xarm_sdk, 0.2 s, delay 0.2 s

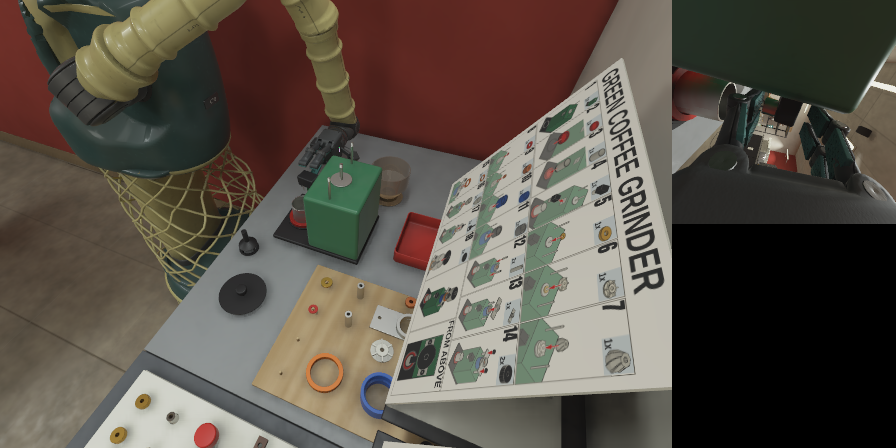R 553 -106 912, -1 -100 0, 0 0 100, 58. Camera 879 -715 1491, -26 61 -75, 93 37 -2
arm.set_servo_cartesian([553.0, -105.7, 912.1, 89.8, -0.2, -0.5])
arm.set_gripper_position(438)

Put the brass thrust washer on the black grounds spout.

arm.set_servo_cartesian([539.0, -92.0, 952.1, 100.1, -3.6, -4.9])
